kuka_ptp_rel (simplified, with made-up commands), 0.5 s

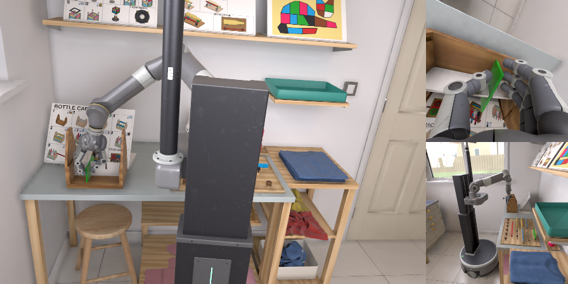R joints -24 70 49 92 -80 45 -26, 371 557 87, 0 22 -98, -45 87 19, 19, tips 0 -22 175, 30 20 178, 0 21 178, -30 20 178. Torso joints 845. Base. Camera -971 51 814, 92 -2 -38, 1 -100 9

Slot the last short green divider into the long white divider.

PTP_REL {A1 2.90, A2 -3.64, A3 3.46, A4 0.14, A5 4.87, A6 5.00, A7 -7.46}
GRIP(19.7)
